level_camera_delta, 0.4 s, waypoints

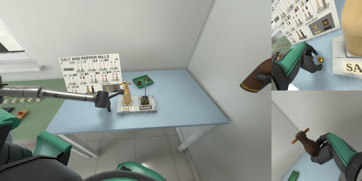R 413 174 239, -37 34 86, 91 -6 41, 47, tips 15 14 124, 21 75 125, 4 75 125, -13 73 121, -28 90 109. L -199 495 350, 1 100 0, 54 0 -84, 25, tips 15 -19 125, 15 -74 125, 6 -44 74, -10 -40 66, -21 -39 59. Base. Head 21 40. Camera 528, -2 70 71, 100 3 0

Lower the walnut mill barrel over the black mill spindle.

R500500500500500500485t501518498i500489498m500495499r500498499l500500500 L499517500500500500491t500494500i500505500m500500500r500500500l500500500 B500500500 E500500
